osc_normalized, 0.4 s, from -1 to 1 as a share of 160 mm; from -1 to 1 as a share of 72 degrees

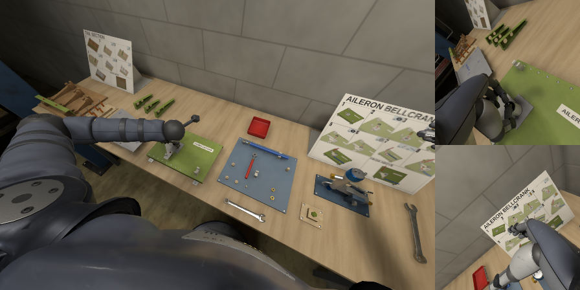R 462 -384 359, 58 69 -43, 63 -72 -29, 96, tips 15 -12 123, 21 106 124, 4 106 125, -13 107 122, -28 104 102. L 437 329 51, 0 0 -100, -51 -86 0, 2, tips 18 -34 106, 19 -58 108, 7 -44 67, -10 -40 59, -21 -40 54. Base. Head 17 56. Camera 119 21 613, 54 16 -83, 29 -96 0

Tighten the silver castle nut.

[0.000, 0.000, 0.000, 0.000, 0.000, 0.000, -1.00, 0.000, 0.000, 0.000, 0.000, 0.000, 0.000, 0.000, 0.000, 0.000, 0.000, 0.000, 0.000, 0.000, 0.000, 0.000, 0.011, 0.003, -0.006, 0.001, 0.002, -0.514, 1.00, 0.000, 0.000, 0.000, 0.000, 0.000, 0.000, 0.000, 0.000, -0.020, 0.000, -0.006, -0.010, -0.003, -0.008, -0.018, 0.000, 0.000, 0.000, 0.000, 0.000]
